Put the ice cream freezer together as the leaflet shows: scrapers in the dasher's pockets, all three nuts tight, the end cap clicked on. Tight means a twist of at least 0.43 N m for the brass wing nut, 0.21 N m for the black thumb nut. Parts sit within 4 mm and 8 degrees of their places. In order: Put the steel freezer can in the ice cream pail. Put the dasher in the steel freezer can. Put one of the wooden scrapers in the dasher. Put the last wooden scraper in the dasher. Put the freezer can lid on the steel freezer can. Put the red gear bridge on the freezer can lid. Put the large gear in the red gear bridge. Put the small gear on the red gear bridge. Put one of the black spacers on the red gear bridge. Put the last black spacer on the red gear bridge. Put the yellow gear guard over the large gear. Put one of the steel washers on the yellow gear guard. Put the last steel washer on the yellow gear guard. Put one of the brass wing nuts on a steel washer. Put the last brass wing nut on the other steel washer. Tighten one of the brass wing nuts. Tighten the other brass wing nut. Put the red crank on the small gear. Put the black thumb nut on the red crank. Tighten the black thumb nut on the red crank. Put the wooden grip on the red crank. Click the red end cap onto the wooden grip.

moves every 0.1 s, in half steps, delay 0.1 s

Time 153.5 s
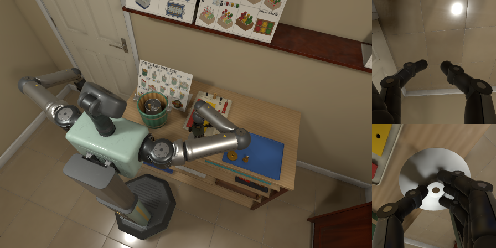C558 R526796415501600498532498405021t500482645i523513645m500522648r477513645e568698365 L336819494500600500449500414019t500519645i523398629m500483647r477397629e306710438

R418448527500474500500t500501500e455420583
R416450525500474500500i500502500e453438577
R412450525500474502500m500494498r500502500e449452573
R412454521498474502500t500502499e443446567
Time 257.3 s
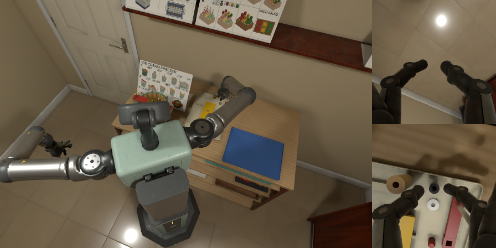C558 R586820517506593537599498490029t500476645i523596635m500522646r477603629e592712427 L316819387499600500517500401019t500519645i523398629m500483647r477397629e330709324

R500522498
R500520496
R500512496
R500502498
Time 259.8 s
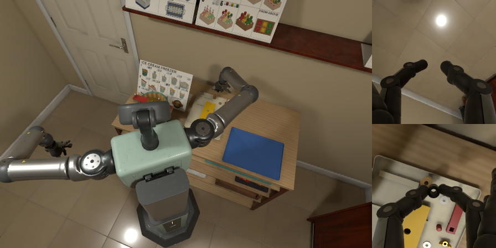C558 R573799520500593538600497506012t500484644i523585642m500513646r477585642e593705426 L316819387499600500517500401019t500519645i523398629m500483647r477397629e330709324

R410434485498482500500i500497501r500498501
R412442477500482500500i500497502r500496502
R412444471500480502500
R412446465498480502500i500497501
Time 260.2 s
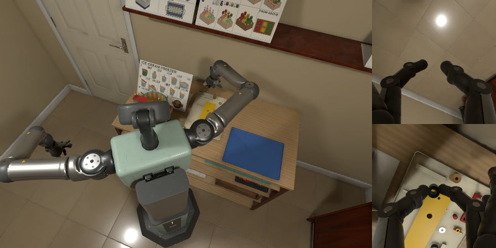C558 R553786516495593537598497521012t500484644i523582644m500513646r477582644e592700426 L316819387499600500517500401019t500519645i523398629m500483647r477397629e330709324

R412448461500482500500i500499500r500498501
R411450455500482500500
R415452453498482500500i500498501r500498501e486474510
R413452451498480502500
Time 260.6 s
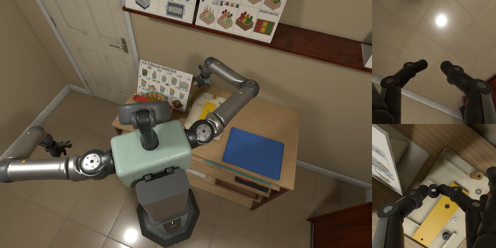C558 R533775507490593536594497534012t500484644i523581644m500513646r477580644e591696427 L316819387499600500517500401019t500519645i523398629m500483647r477397629e330709324

R413452449500480502500
R413456449500480500500
R413458449498482500500
R411460449498482500500e462470526
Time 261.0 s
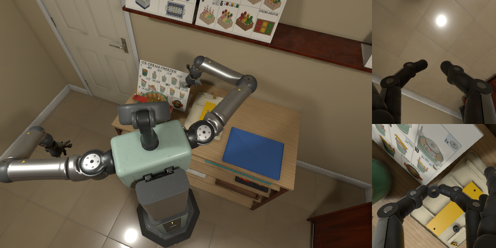C558 R513765495484593534588497547012t500484644i523578645m500513646r477580645e586691431 L316819387499600500517500401019t500519645i523398629m500483647r477397629e330709324

R411464451500480500500e458468527
R409468451500480500500e450466529
R405470453500480502500e444464529
R403474459500482502500e434472533
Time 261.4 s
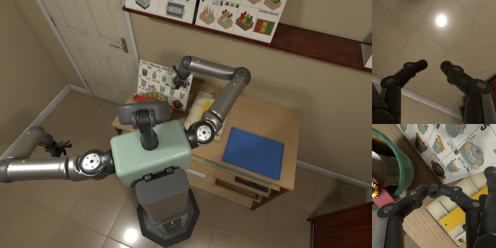C558 R492758485480593532580497560012t500484644i523578645m500513646r477580645e576683437 L316819387499600500517500401019t500519645i523398629m500483647r477397629e330709324

R402480463498482500500e428476535
R398486469498480500500e418478535
R396492475500480502500e416480531
R392498483500482502500
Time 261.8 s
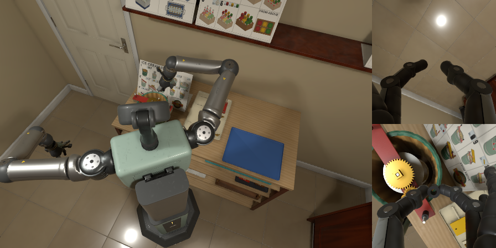C558 R469755478475593528570497571012t500484644i523578645m500513646r477580645e558678444 L316819387499600500517500401019t500519645i523398629m500483647r477397629e330709324

R396502489500482502500
R394508495500480502500
R398512501500482502500
R404516505500482502500
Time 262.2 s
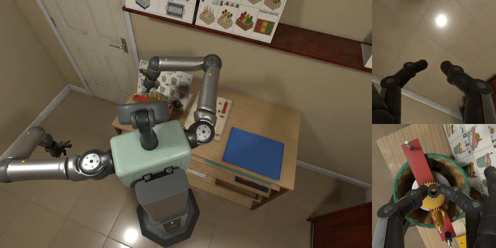C558 R448756477472593524561498579012t500484644i523578645m500513646r477580645e543677448 L316819387499600500517500401019t500519645i523398629m500483647r477397629e330709324

R414516509500484502500
R444510507502490502500
R470506502502494502500
R494500500
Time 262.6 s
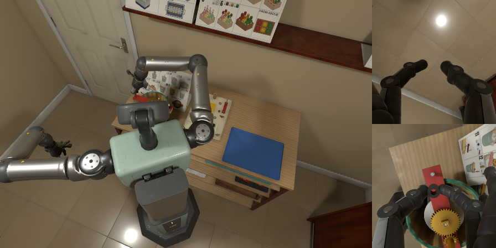C558 R431760479469593522552498585012t500484644i523578645m500513646r477580645e525680451 L316819387500600500517500401019t500519645i523398629m500483647r477397629e330709324

hold
hold
hold
hold
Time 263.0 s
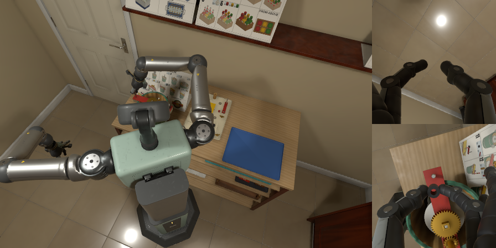C558 R431759479469593522552498585012t500484644i523578645m500513646r477580645e525680451 L316819387499600500517500401019t500519645i523398629m500483647r477397629e330709324

hold
hold
R506498498
hold
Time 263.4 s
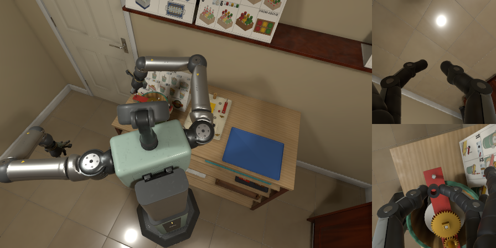C558 R431759479469593522552498585012t500484644i523578645m500513646r477580645e525680451 L316819387500600500517500401019t500519645i523398629m500483647r477397629e330709324

hold
Rm500488495r500499500
hold
R494506504500500498500
R476520514500500496500
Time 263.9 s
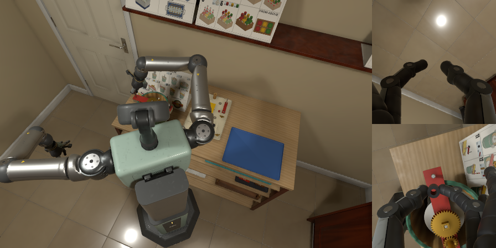C558 R430760479469593522552497585012t500484644i523578645m500513646r477578645e524680451 L316819387499600500517500401019t500519645i523398629m500483647r477397629e330709324

R472522516500500496500
R486512508
hold
hold
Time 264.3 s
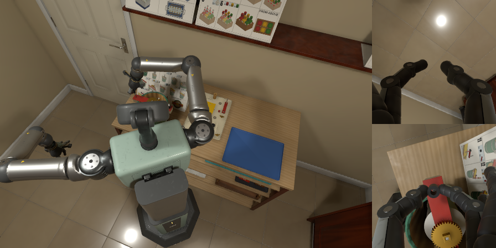C558 R426763482472593521552496585012t500484644i523578645m500513646r477578645e518682451 L315819387500600500517500401019t500519645i523398629m500483647r477397629e330709324

hold
hold
hold
R500504498
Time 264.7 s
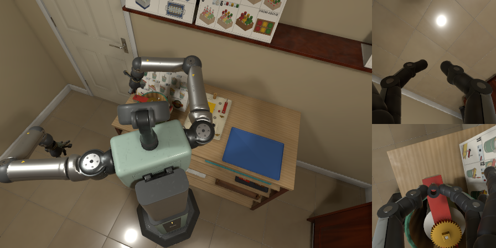C558 R426763482471593522552496585012t500484644i523578645m500513646r477578645e518682451 L316819387499600500517500401019t500519645i523398629m500483647r477397629e330709324

R502508498
R504508498
R506508498
R504498498
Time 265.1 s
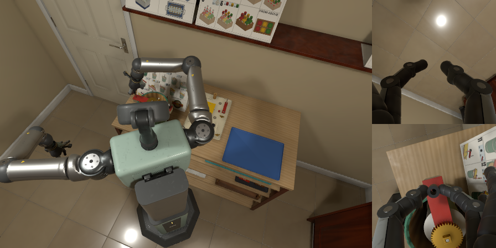C558 R426765482471593522552496585012t500484644i523578645m500513646r477578645e518682451 L316819387499600500517500401019t500519645i523398629m500483647r477397629e330709324

hold
hold
hold
hold
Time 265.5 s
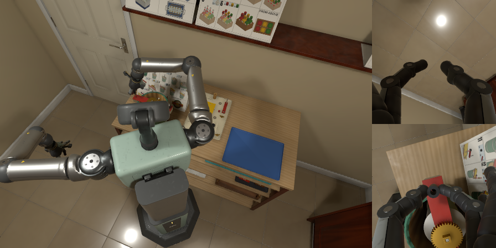C558 R426765482471593522552496585012t500484644i523578645m500513646r477578645e518682451 L316819387500600500517500401019t500519645i523398629m500483647r477397629e330709324

hold
R504498498
R506494498
hold
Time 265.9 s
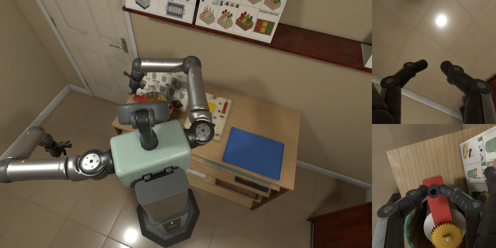C558 R426764482471593522552496585012t500484644i523578645m500513646r477578645e518682451 L316819387499600500517500401019t500519645i523398629m500483647r477397629e330709324

hold
R504500500
R504504500
R502506498
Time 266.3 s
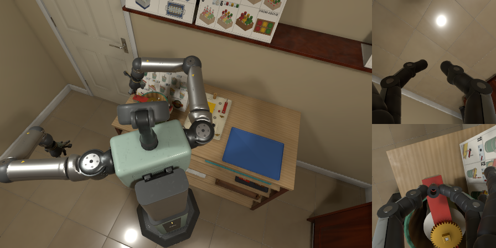C558 R427765482471593522552496585012t500484644i523578645m500513646r477578645e519682451 L316819387499600500517500401019t500519645i523398629m500483647r477397629e330709324

R502508498
R504508498
R504504498
hold
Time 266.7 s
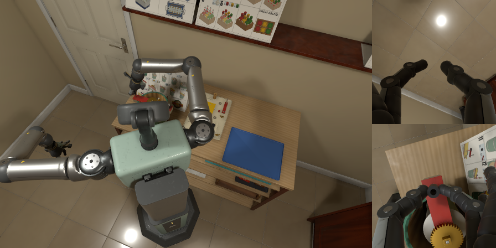C558 R426766482471593522552496585012t500484644i523578645m500513646r477578645e519683451 L316819387499600500517500401019t500519645i523398629m500483647r477397629e330709324

hold
R504516498
R504534498
R502540498
R502534500500500500500t500505498m500491497r500499500
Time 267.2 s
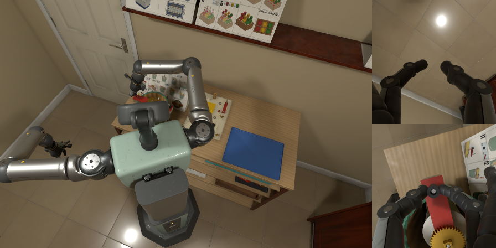C558 R427771482471593522552496585012t500484644i523578645m500513646r477578645e518686452 L316819387499600500517500401019t500519645i523398629m500483647r477397629e330709324

R504522498t500502499m500497499r500499500
Rt500499500m500501500r500501500
Rr500501500
Rt500499500m500501500
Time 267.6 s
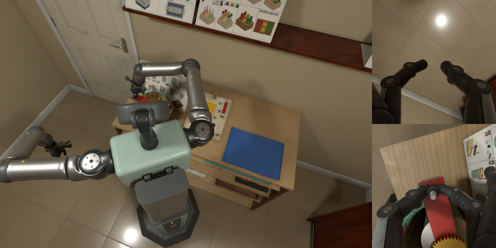C558 R426775482472593521552496585014t500483644i523578645m500514646r477578645e518688452 L316819387500600500517500401019t500519645i523398629m500483647r477397629e330709324

Rt500499500
Rt500497500m500503500
Rt500494500i500508496m500506500r500508496
Ri500514492m500506500r500514492
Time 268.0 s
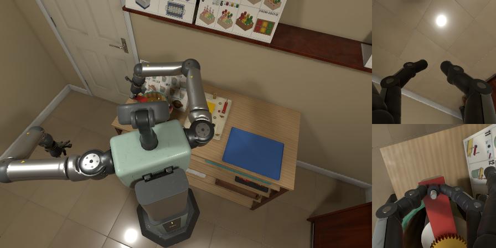C558 R427775482472593521552496585018t500481645i523578645m500516646r477579645e518688452 L316819387499600500517500401019t500519645i523398629m500483647r477397629e330709324

Ri500514492r500518488
Ri500513491m500503500r500513491
Ri500511492r500511492
Ri500509492
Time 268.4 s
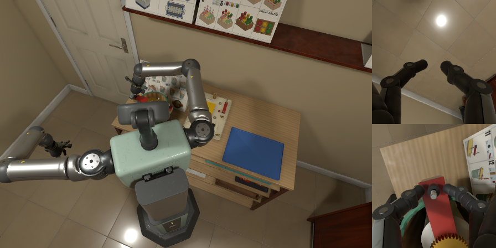C558 R426775482472593522552496585028t500476645i523594636m500522646r477596634e518688452 L316819387499600500517500401019t500519645i523398629m500483647r477397629e330709324

Rr500504496
Rr500502498
Ri500504496
Ri500504496
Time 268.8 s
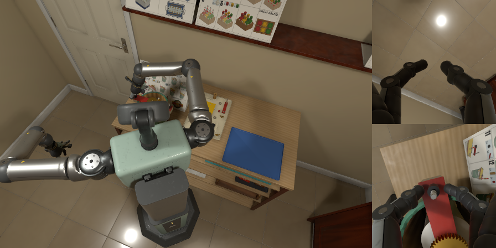C558 R426775482472593522552496585029t500476645i523598633m500522646r477602629e518688452 L316819387499600500517500401019t500519645i523398629m500483647r477397629e330709324

R504494498i500504496
R502460498
R502430500
R504448498i500507494
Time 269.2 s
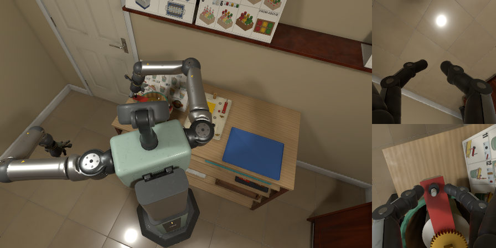C558 R426767482471593522552496585029t500476645i523598633m500523646r477603629e518684451 L316819387500600500517500401019t500519645i523398629m500483647r477397629e330709324

R504482498
Ri500504496
hold
hold
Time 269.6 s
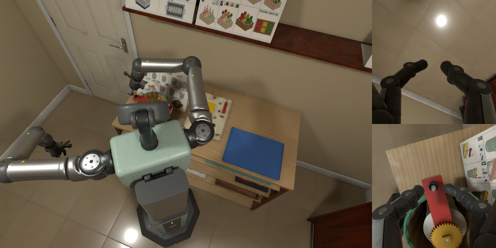C558 R426765482472593522552496585029t500476645i523601631m500523646r477603629e518683451 L316819387499600500517500401019t500519645i523398629m500483647r477397629e330709324

Ri500504497
Rt500497501i500504496m500503501r500498501
Rt500485505i500497502m500515504r500492507
Rt500470505i500485510m500533504r500482512
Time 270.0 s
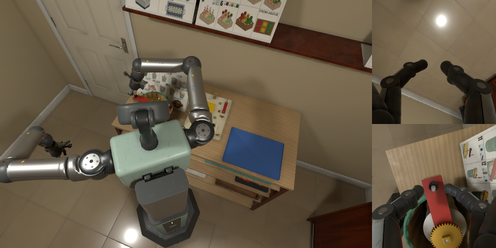C558 R426765482472593522552496585036t500473646i523599633m500526648r477600631e518683451 L316819387499600500517500401019t500519645i523398629m500483647r477397629e330709324

Rt500457501i500478513m500540501r500476515
Rt500460497i500484509m500537497r500478512
Rt500472495i500493503
Ri500500499m500512497
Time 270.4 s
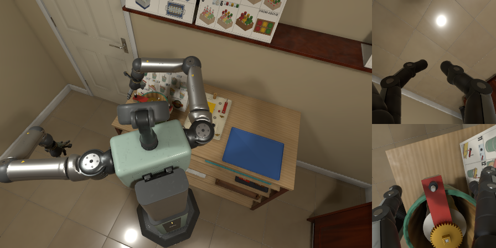C558 R426765482472593522552496585114t500434648i523575648m500566649r477578645e518683451 L316819387499600500517500401019t500519645i523398629m500483647r477397629e330709324

Ri500504497
Ri500505497
R520496498500504498500t500501499i500498497m500497499r500496500
R548490499498512498500t500505499i500495497m500494499r500492500
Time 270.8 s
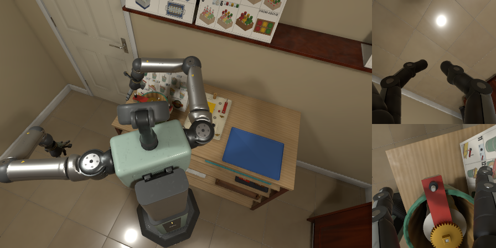C558 R428765482473594522553496585126t500426646i523573649m500573647r477573647e519683451 L316819387500600500517500401019t500519645i523398629m500483647r477397629e330709324

R576488501496520496500t500509499i500491497m500491499r500490500
R596494505496526494500t500510500i500493498m500490500r500490500
R604500509496528494500t500510500i500493499m500490500r500490500
R602504511494528496500t500508500i500491500m500489500r500489500
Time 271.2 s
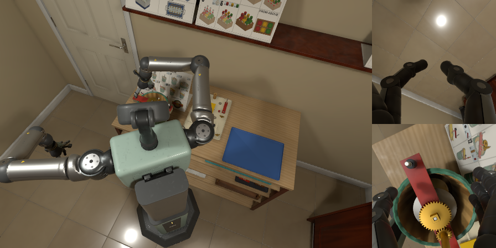C558 R447764483480595523568496574107t500437645i523562647m500561647r477561647e533681451 L316819387499600500517500401019t500519645i523398629m500483647r477397629e330709324

R602506511494528496500t500507500i500490500m500489500r500489500
R604508513494528494500t500506499i500495500m500495500r500495500e556492489
R600510511494528494500t500506499i500495500m500496500r500496500e550480483
R600510509494528496500t500499500i500499500m500499500r500499500e552492485
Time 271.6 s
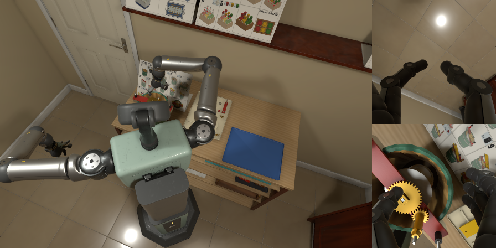C558 R469766486488597523582497557090t500444645i523553647m500552646r477552647e547680448 L316819387500600500517500401019t500519645i523398629m500483647r477397629e330709324

R602512507492528496500t500500501i500496500m500495500r500496500e556508487
R604514507492528496500t500499500m500499500r500499500e556512485
R604520503492528496500t500504500i500498500
R600524497494528496500m500499500r500499500
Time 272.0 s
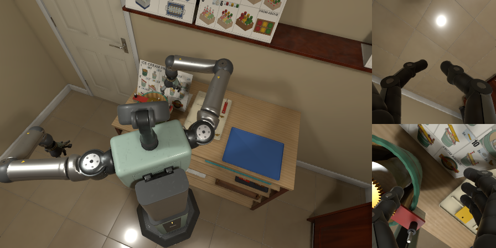C558 R492770488494598519592498539088t500444645i523550647m500550646r477550647e561682444 L316819387500600500517500401019t500519645i523398629m500483647r477397629e330709324

R596534489494530496500t500507500i500497500m500497500r500497500
R588542479492528498500t500503500i500499500m500501500r500501500
R586554475492528498500m500501500r500501500
R580560475494528498500i500501500
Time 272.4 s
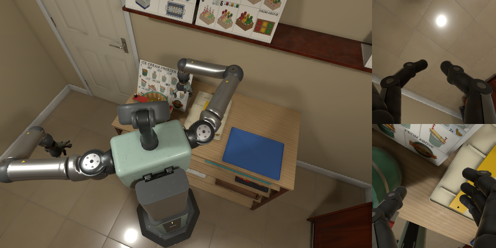C558 R509778485499599514598498520083t500448645i523549647m500549647r477549647e571687441 L316819387500600500517500401019t500519645i523398629m500483647r477397629e330709324

R576566475494528500500
R574568477492528500500
R574568479492528500500
R574570481492528500500
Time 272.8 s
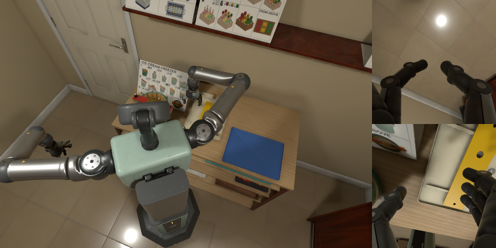C558 R528795479502600508600499496084t500448645i523549647m500549646r477550647e583698435 L316819387499600500517500401019t500519645i523398629m500483647r477397629e330709324

R574568483494528500500
R576568485494530502500
R574566487494528502500
R570562489494526502500
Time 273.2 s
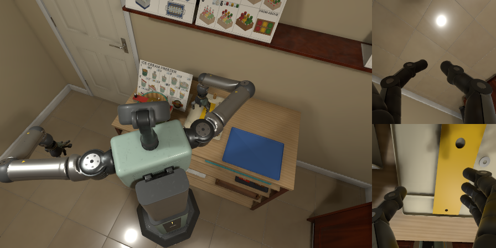C558 R544810476502600502597499474084t500448645i523550647m500550646r477550647e590705429 L316819387499600500517500401019t500519645i523398629m500483647r477397629e330709324

R554548493496520502500
R534528496498512502500
R516512496
hold
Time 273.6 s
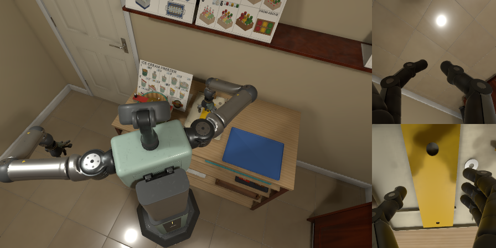C558 R552818475500600499593500464084t500448645i523550647m500550646r477550647e592708427 L316819387499600500517500401019t500519645i523398629m500483647r477397629e330709324

hold
hold
hold
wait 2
R498498498
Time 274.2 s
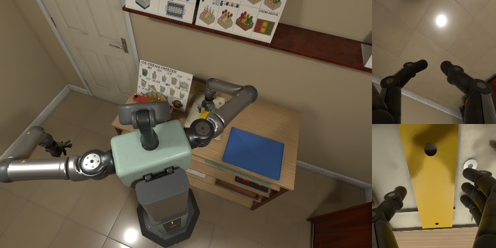C558 R553818475500600499593499464084t500448645i523550647m500550646r477550647e593708427 L316819387499600500517500401019t500519645i523398629m500483647r477397629e330709324

hold
hold
hold
R502502498t500502500i500499500m500499500r500499500
R502506498502502500500
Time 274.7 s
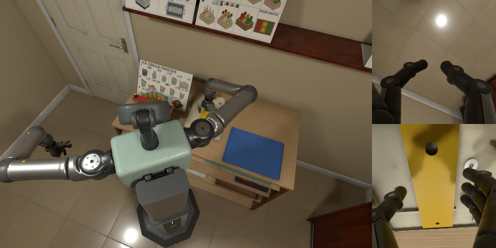C558 R552818475500600499593499464083t500448645i523550647m500549646r477550647e592708427 L316819387499600500517500401019t500519645i523398629m500483647r477397629e330709324

R502508498504502500500
R502510498
R500510498
R500510498
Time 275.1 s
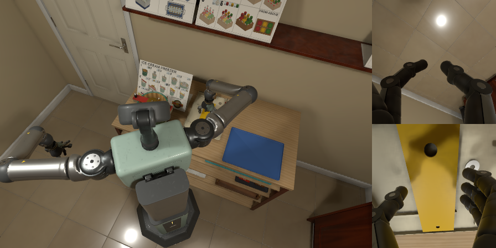C558 R552821475500600501593500464082t500450645i523549647m500549646r477549647e592709427 L316819387499600500517500401019t500519645i523398629m500483647r477397629e330709324

R502510498e496510504
R502510498e498516502
R500508500
R500508500
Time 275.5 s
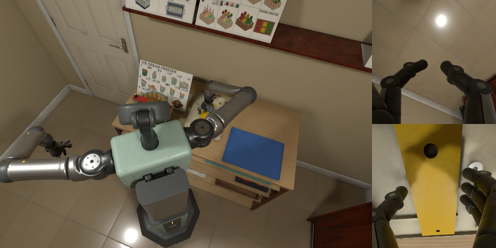C558 R552823475501600501593500464081t500450645i523549647m500549646r477549647e592711427 L316819387499600500517500401019t500519645i523398629m500483647r477397629e330710324

R498508500
R496508498
R496508500
R498508500
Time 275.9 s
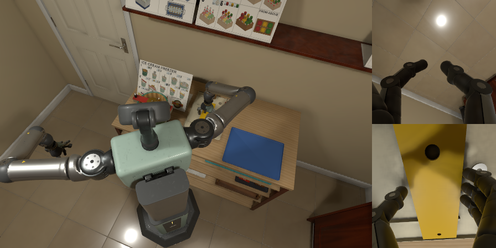C558 R552825475501600501593500464081t500450645i523549647m500549646r477549647e591712428 L316819387499600500517500401019t500519645i523398629m500483647r477397629e330709324

R500506498
hold
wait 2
Rt500502500i500496500m500496500r500497500
Rt500504500i500495500m500495500r500495500
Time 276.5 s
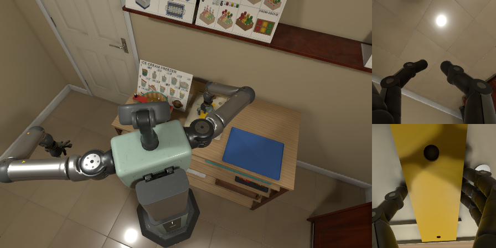C558 R551826475500600501593500464081t500450645i523549647m500549646r477549647e591712428 L316819387499600500517500401019t500519645i523398629m500483647r477397629e330709324

Ri500495500m500495500r500495500
Rt500499500i500499500m500499500r500499500
Rt500506500i500497500m500497500r500498500
Rt500514499i500494500m500494500r500494500
R500494498t500519498i500491500m500491500r500492500
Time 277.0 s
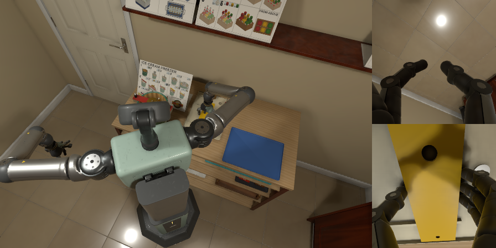C558 R551826475500600501593500464076t500452645i523546647m500546646r477546647e591712428 L316819387499600500517500401019t500519645i523398629m500483647r477397629e330709324

R498468498500502500500m500491500r500491500
R492438500500506500500t500519498i500489499m500489499r500489499
R476416500500518500500m500488499
R462410500500530500500
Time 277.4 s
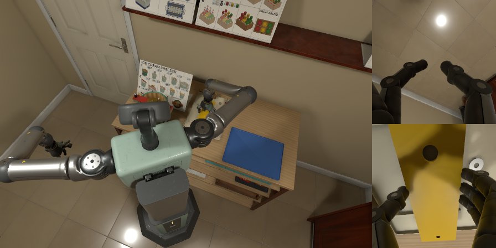C558 R550817476500600501592500460075t500453645i523545646m500545646r477545647e592710427 L316819387499600500517500401019t500519645i523398629m500483647r477397629e330709324

R454406505500536500500
R452406505498536500500e478468520
R452406505498536500500e472454524
R454406505500536498500e468438524
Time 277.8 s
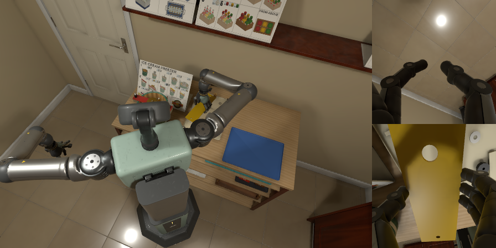C558 R538794477500600501575500434075t500453645i523545646m500545646r477545646e590701429 L316819387499600500517500401019t500519645i523398629m500483647r477397629e330709324

R456406503500536498500e466430520
R454404501498536500500e464426516
R450408499498536500500e460428515
R446408495500538500500e454422511
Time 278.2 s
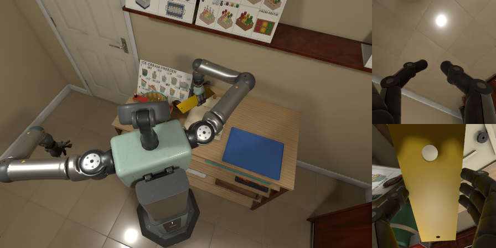C558 R528774477500600500554500416075t500453645i523545646m500545646r477545646e583686432 L316819387499600500517500401019t500519645i523398629m500483647r477397629e330709324

R442416487500536500500e454424507
R436422479500536500500e452426503
R432438467498536500500e450440505
R423448459498536500500e448444503
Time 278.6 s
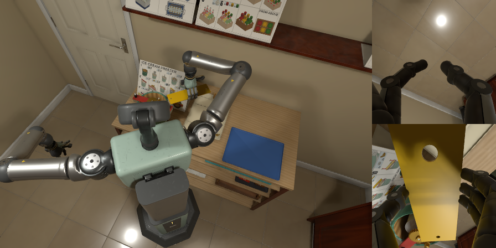C558 R513757473501600500529500404075t500453645i523545646m500545646r477545646e573670433 L316819387499600500517500401019t500519645i523398629m500483647r477397629e330709324

R421464449500536500500e448454505
R419476443500536500500e450470511
R419488441500536502500e450484517
R417498441500538502500e444490521
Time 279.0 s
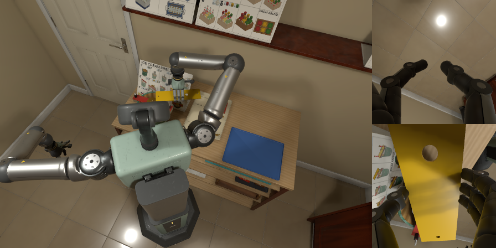C558 R495751461501600500501500400075t500453645i523545646m500545646r477545646e562663434 L316819387499600500517500401019t500519645i523398629m500483647r477397629e330709324

R417506441500536502500e438496525
R417510443498536502500e432498525
R421516453498534502500e428500523
R428520463500530502500
